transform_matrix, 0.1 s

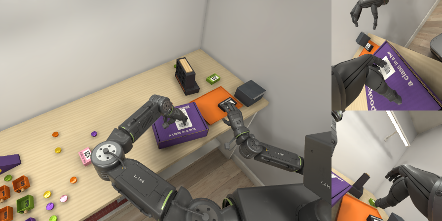R 536 -4 154, 83 19 -53, 51 11 85, 61, tips 12 2 104, 18 76 105, 4 76 105, -11 77 102, -22 75 92. L 523 224 97, 4 15 -99, -25 96 14, 81, tips 13 11 103, 18 -89 104, 4 -90 105, -11 -90 102, -23 -87 86. Base. Camera 16 292 865, 62 -3 -79, -7 -100 -2
right matrix: -0.217 0.514 0.830 0.536 0.976 0.109 0.187 -0.004 0.006 0.851 -0.525 0.154; gripper: 0.061; thumb: 0.012 0.002 0.104; index: 0.018 0.076 0.105; middle: 0.004 0.076 0.105; ring: -0.011 0.077 0.102; little: -0.022 0.075 0.092
left matrix: -0.968 -0.249 0.037 0.523 -0.241 0.958 0.153 0.224 -0.074 0.140 -0.987 0.097; gripper: 0.081; thumb: 0.013 0.011 0.103; index: 0.018 -0.089 0.104; middle: 0.004 -0.090 0.105; ring: -0.011 -0.090 0.102; little: -0.023 -0.087 0.086
base: 0.000 0.000 0.000

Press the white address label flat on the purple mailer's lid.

right matrix: -0.217 0.515 0.829 0.537 0.976 0.110 0.188 -0.004 0.005 0.850 -0.526 0.153; thumb: 0.013 0.003 0.104; little: -0.023 0.078 0.091
left matrix: -0.968 -0.249 0.032 0.513 -0.241 0.959 0.152 0.222 -0.068 0.139 -0.988 0.085; thumb: 0.012 0.011 0.103; ring: -0.011 -0.090 0.103; little: -0.023 -0.088 0.086
